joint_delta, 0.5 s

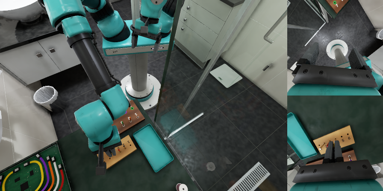R joints -8 53 83 -33 33 -162, 793 -173 87, 31 7 -95, 22 -97 0, 4. L joints -40 18 139 -50 22 54, 420 0 228, 28 -19 -94, -50 -87 3, 86. Camera 890 -66 630, -50 7 -86, 13 99 0

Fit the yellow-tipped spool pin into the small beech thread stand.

R502505504493492506496 L500500500501500499500
